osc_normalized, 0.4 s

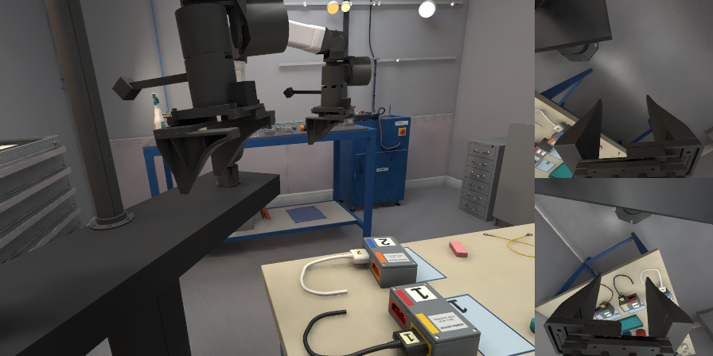R 272 -71 228, 7 2 -100, -5 100 2, 75. L 275 445 193, -4 3 -100, 6 100 3, 75. Camera 525 -376 336, -43 86 -29, 90 43 -5

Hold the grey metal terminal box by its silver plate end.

[0.193, 0.230, -0.196, 0.103, -0.247, 0.228, -0.33, 0.294, -0.409, -0.101, -0.014, -0.014, -0.335, -1.00]
